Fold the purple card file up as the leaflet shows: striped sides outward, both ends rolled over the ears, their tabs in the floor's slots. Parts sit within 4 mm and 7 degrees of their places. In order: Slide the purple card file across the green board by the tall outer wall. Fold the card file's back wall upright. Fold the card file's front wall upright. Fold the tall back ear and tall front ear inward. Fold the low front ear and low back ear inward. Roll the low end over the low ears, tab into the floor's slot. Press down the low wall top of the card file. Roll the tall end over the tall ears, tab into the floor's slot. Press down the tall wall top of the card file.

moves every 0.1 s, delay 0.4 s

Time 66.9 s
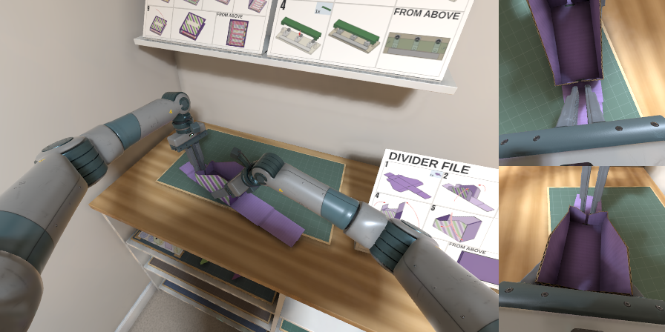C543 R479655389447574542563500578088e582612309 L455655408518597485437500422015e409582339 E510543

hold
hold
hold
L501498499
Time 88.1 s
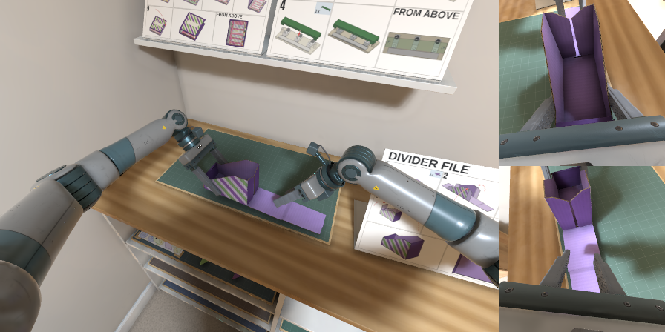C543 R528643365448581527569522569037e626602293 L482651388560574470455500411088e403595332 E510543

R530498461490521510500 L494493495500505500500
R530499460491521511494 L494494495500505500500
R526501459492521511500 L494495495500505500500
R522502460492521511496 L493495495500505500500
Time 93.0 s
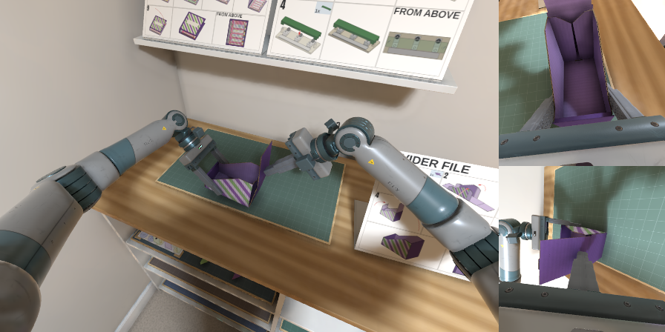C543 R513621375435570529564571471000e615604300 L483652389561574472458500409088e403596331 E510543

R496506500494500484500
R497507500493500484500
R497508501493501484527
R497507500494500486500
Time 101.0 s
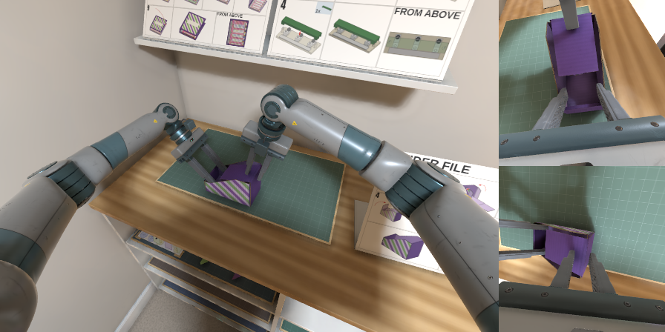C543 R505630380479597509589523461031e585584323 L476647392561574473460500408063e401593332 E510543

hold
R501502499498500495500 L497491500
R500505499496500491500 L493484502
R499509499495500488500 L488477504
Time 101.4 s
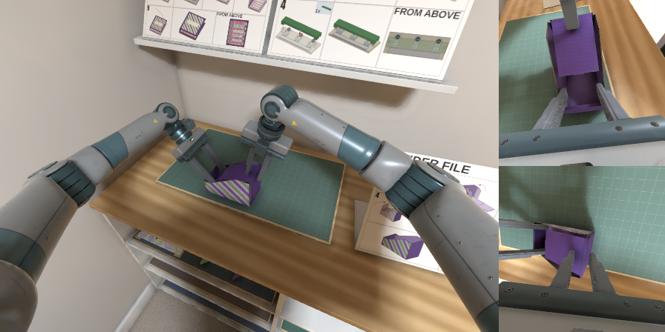C543 R505630380479597509589523461031e585584323 L476647392561574473460500408063e401593332 E510543

R499512499495500487500 L486475505
R499515499495500488500 L488478504
R500517499496500489500 L493484502
R501517499497500492500 L497490501
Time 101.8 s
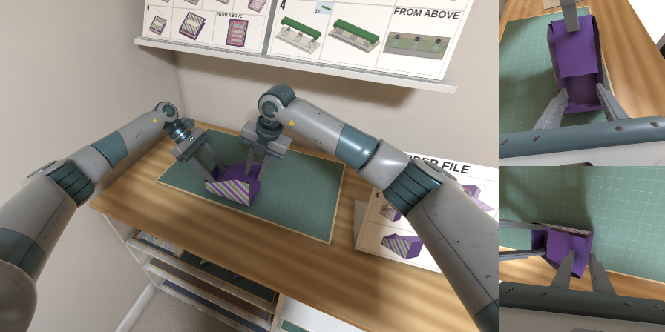C543 R505631380482598508590519461031e583582324 L476646393561574473460500408063e400592332 E510543

R501517499 L499494500500500500532
R500516499 L501496499
R500515499 L502498498500500500540
R500514499 L503500497500500500518
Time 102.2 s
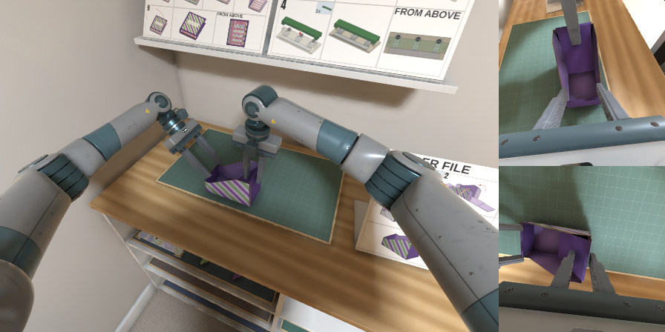C543 R505636380496600502592505461031e574580326 L472639394561574474460500408063e399588332 E510543

R500514499 L505503496
R500515499 L508510495
R500515499500501500505 L513518493
R500515499 L520528490
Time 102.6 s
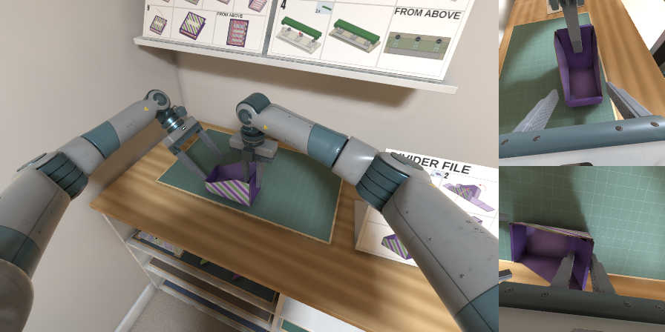C543 R504641380500600500592500460031e570581325 L471638395561574473460500408104e399588333 E510543

R500514499 L526535488
R500512499 L527537487
R500509499 L524533488
R500505499 L517523491
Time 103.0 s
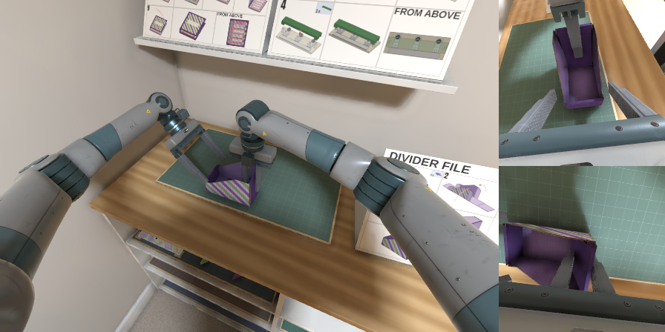C543 R504646380500600500592500460032e570583325 L473640394561574473460500408112e400589332 E510543

L510513494
hold
hold
hold
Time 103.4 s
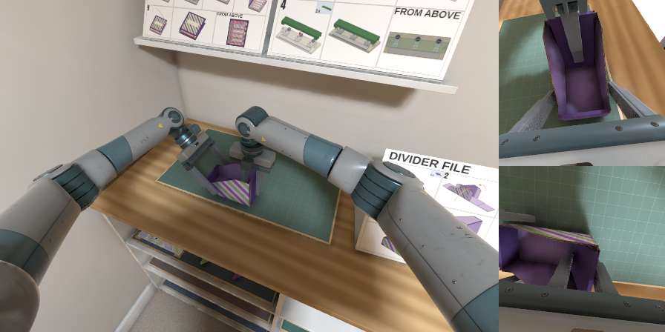C543 R504650380500600500592500460036e569585324 L481652390561574473460500408112e403595331 E510543

L501498499500500500479
hold
hold
hold
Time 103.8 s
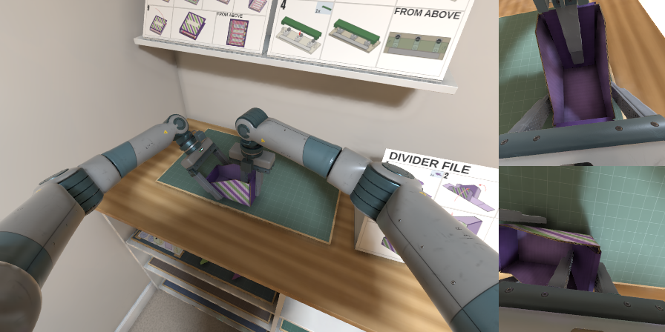C543 R504651380500600500592500460036e569586324 L483655389561574473460500408112e404597331 E510543

R502499498500500500495
R503499498
R505499497500500500493 L500499498
R506499496
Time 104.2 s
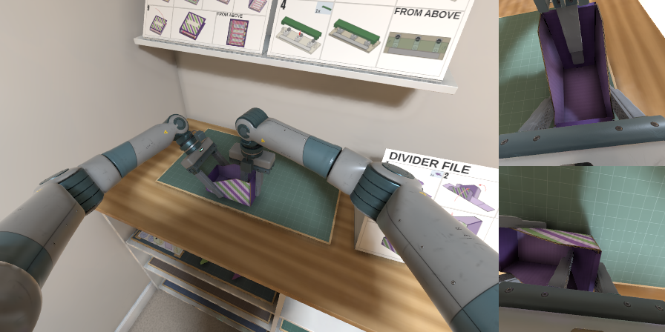C543 R504651380500600500592500460036e569586324 L483655389562574473460500408091e404597331 E510543

R507499496500500500490
R507499496500500500490
R506499496500500500496
R505499497
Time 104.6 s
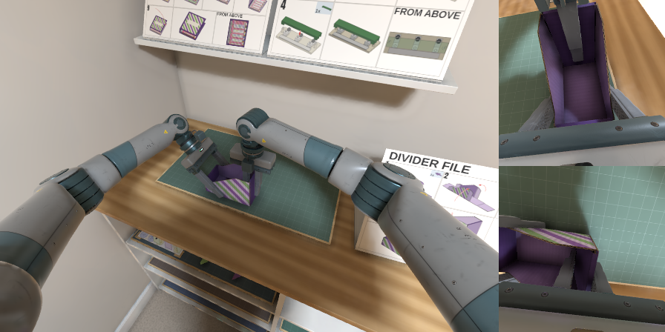C543 R504651380500600500592500460025e569586324 L484655389562574473460500408091e404597331 E510543

hold
hold
hold
hold
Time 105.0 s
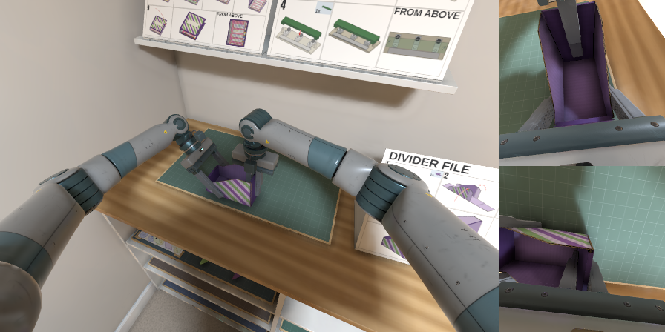C543 R506651379500600500592501460015e571586324 L483655389562574473460500408091e404597331 E510543

hold
R501499498500500500497
R501499498500500500508
R501499499500500500508
R500499499500500500508
hold
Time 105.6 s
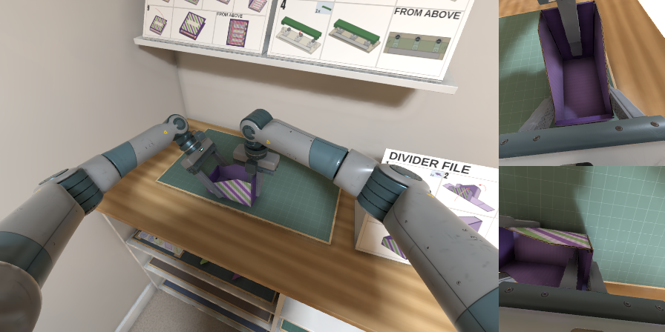C543 R507651379500600500592500460014e572586324 L483655389562574473460500408091e404597331 E510543

hold
hold
hold
R501499499500500500507
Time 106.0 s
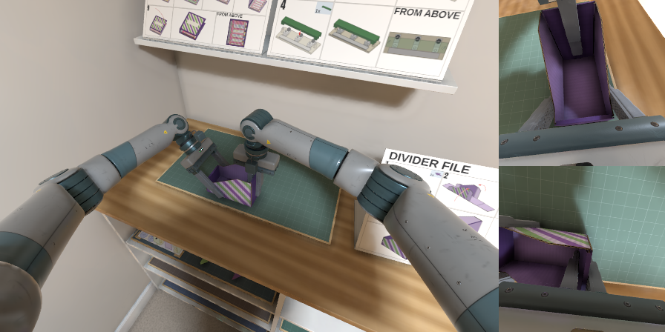C543 R507651379500600500592500460012e572586324 L483655389562574473460500408091e404597331 E510543

hold
R501499498500500500507
hold
R501499498500500500507
R501499499500500500507
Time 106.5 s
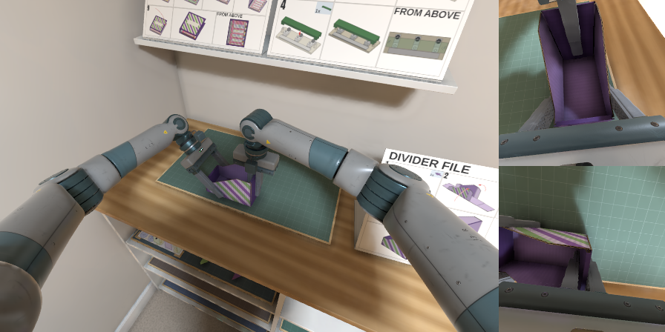C543 R506651379500600500592501460010e572586324 L483655389562574473460500408091e404597331 E510543

R501499499500500500507
hold
R501500499500500500508
R501503499
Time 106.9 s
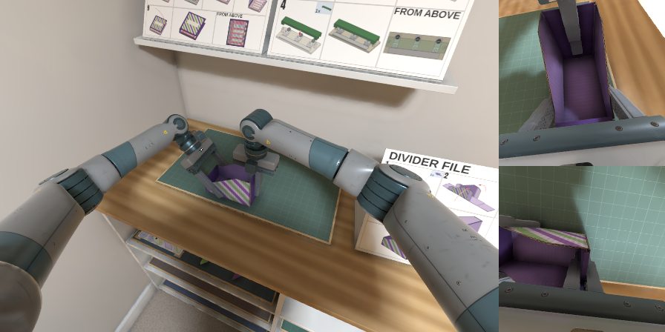C543 R507651379500600500592500460006e572586324 L483655389562574473460500408091e404597331 E510543

R501505499
R501507499
R501508499
R501508499
hold
R501505498
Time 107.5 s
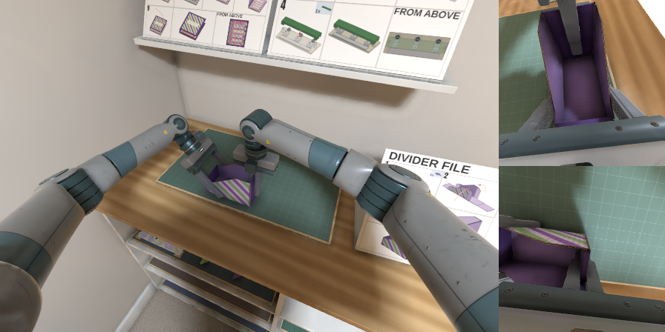C543 R507652379500600500592500460007e572586324 L483655389562574473460500408091e404597331 E510543

R501504498
hold
R501502498500500500515
hold
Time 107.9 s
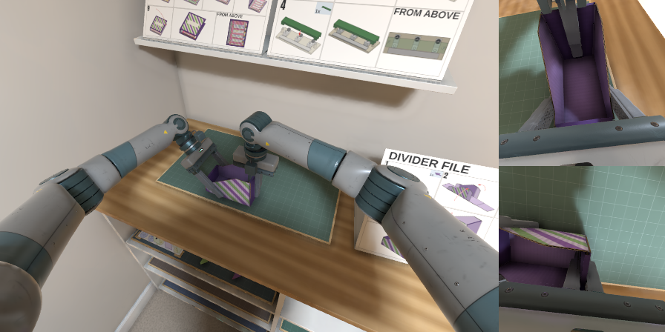C543 R506653380500600500592500460007e571587324 L483655389562574473460500408091e404597331 E510543

hold
hold
hold
hold
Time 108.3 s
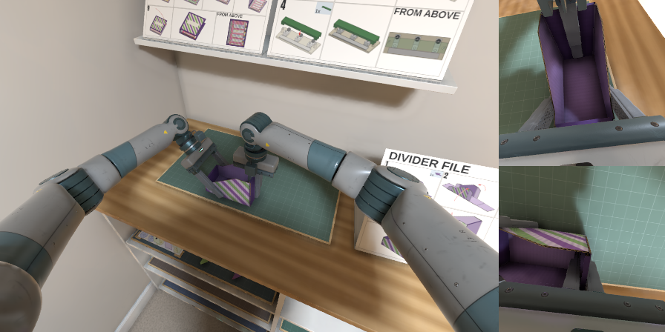C543 R506654379500600500592500460020e571588323 L483655389562574473460500408091e404597331 E510543

R501499499
R501496499500500500497 L501499499500500500494
R501478499
R501457499
R501443499
R501441498500500500497
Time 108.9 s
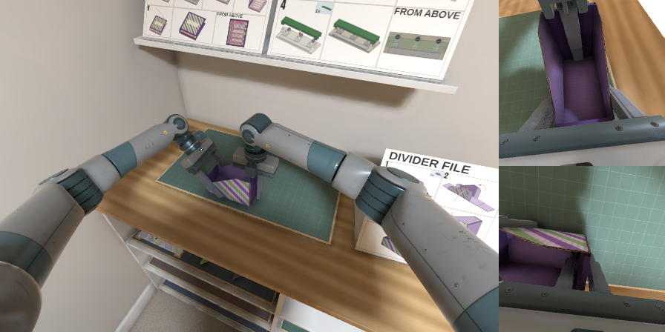C543 R507654379500600500592500460022e571588323 L483655389562574473460500408091e404597331 E510543

R501447498
R501454498499500499500
R501465498
R502474498499500498500
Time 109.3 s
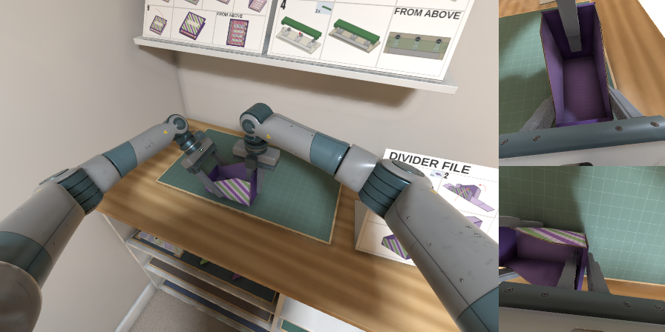C543 R507645379500600500592500460019e573583325 L483655389562574473460500408088e404597331 E510543

R505484497499500498500e499484503
R507490496499500498500e502486502
R508499495e504492501
R507506496e503499500
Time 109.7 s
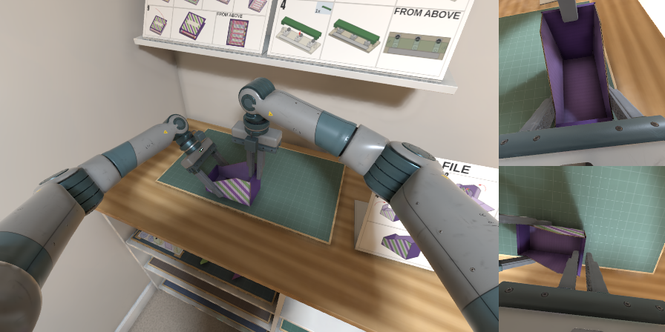C543 R507629379500600500592500460016e573574327 L483655389562574473460500408088e404597331 E510543

R505509497
R503510498
hold
R502502498500500500506 L501499499500500500522
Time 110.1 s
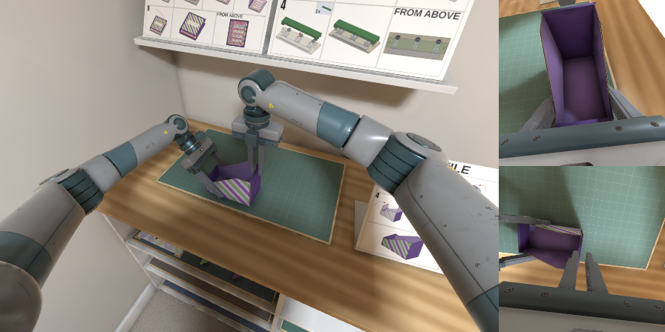C543 R508626378503600499592497460016e574570328 L483656389562574473460500408088e404597331 E510543

R504494497501499501500
R506484496502498503513 L500497499500500500526
R509474495503497506500 L495491501
R512469494504496508510 L488482504
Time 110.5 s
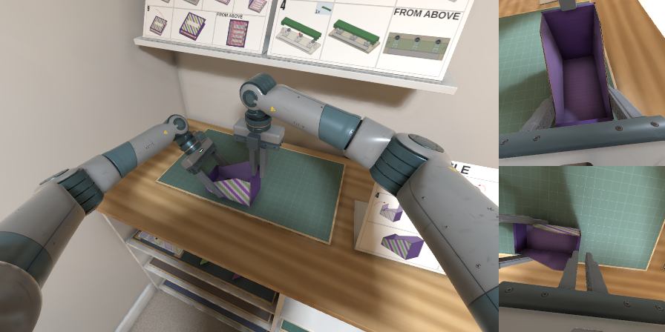C543 R509628378503600499592497460016e575571328 L483656389562574473460500408088e404598331 E510543

R515471492504495509500 L476469509
R517475491504495510510 L467458513
R520477490505495512500 L460451516
R523478488506495513516 L459447518
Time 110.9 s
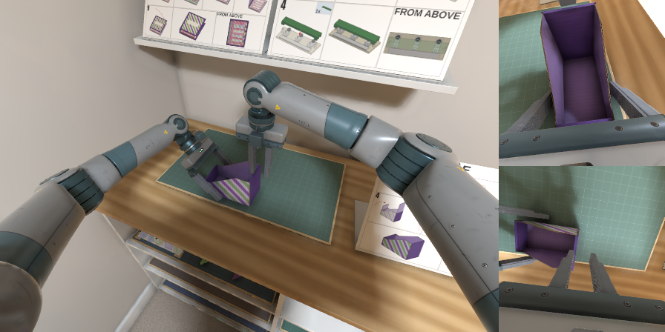C543 R510625377500600500592500462034e579570327 L483655389562574473460500408118e404597331 E510543

R527479487507494515500 L458446518
R528481486508494515500 L461448516
R522487489 L471462511
R512492493503498506500
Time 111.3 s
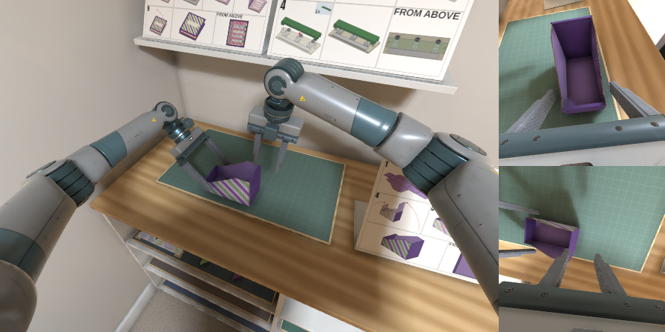C543 R515616375489599505594512467054e591569325 L474644393562574473460500408118e400591332 E510543

hold
hold
L500499499
hold
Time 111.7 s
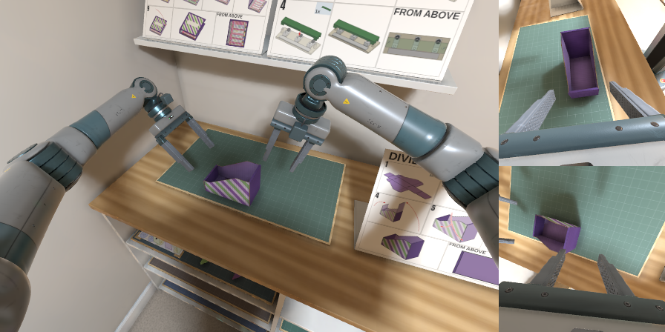C543 R523611372474596512592529474069e608573318 L461628399562574473460500408118e397581334 E510543

hold
hold
L501498498
hold
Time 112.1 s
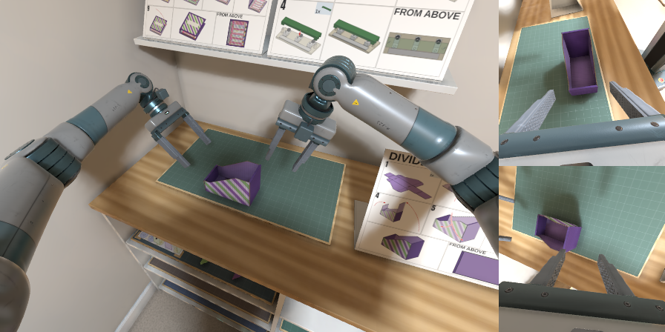C543 R524610371472595513592531475069e609573317 L459627400562574473460500408118e397580334 E510543

hold
hold
hold
hold
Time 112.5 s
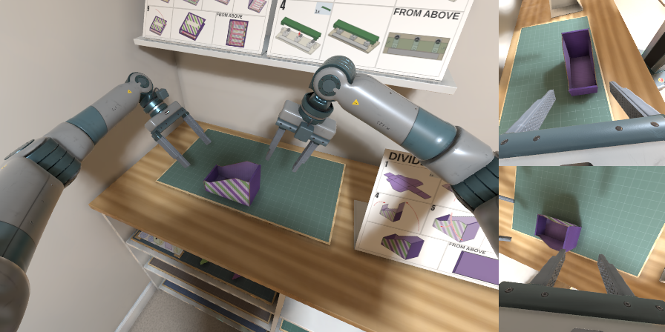C543 R524610371472595512592531475069e609573317 L459627400562574473460500408118e397580335 E510543

hold
hold
hold
hold
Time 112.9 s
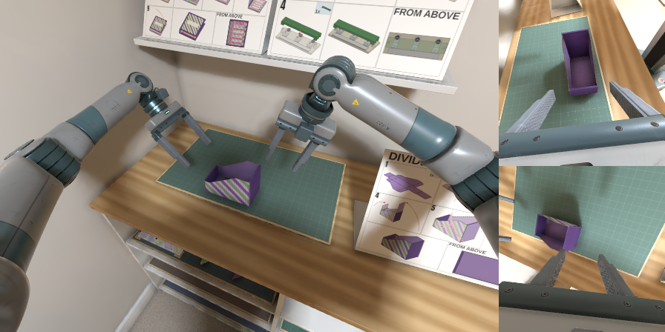C543 R524610371472595512592531475069e609573317 L459627400562574473460500408118e397580334 E510543

hold
hold
hold
hold
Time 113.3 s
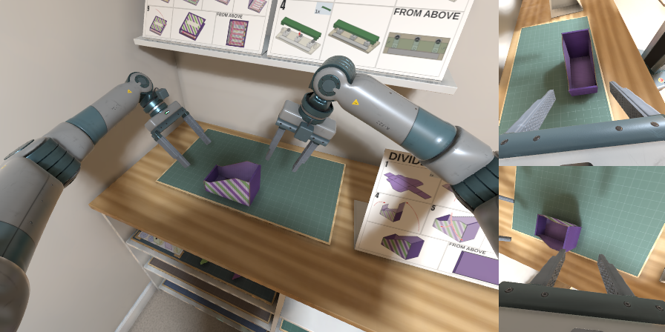C543 R524610371472595512592531475069e609573317 L459627400562574473460500408118e397580334 E510543

done
